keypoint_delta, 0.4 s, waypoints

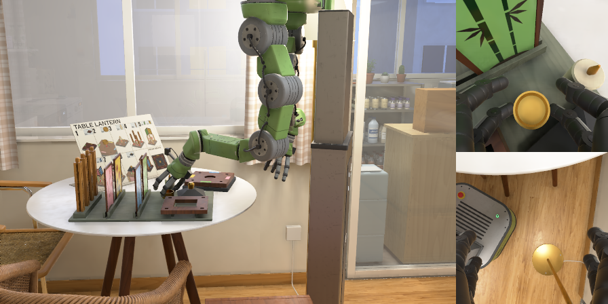R 202 527 2017, -34 94 -8, -23 0 97, 126, tips 18 -74 147, 18 74 147, -18 74 147, -18 -74 147. L -236 510 1728, -54 78 32, 51 0 86, 54, tips 18 35 146, 18 -35 146, -18 -28 148, -18 28 147. Base. Camera 1295, 0 21 98, 100 0 0

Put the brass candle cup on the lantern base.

R500499500500501500500501500m500500500r500500500 L516436525503501505499501497t500501500i500500500m500515496r500483495 B500500500
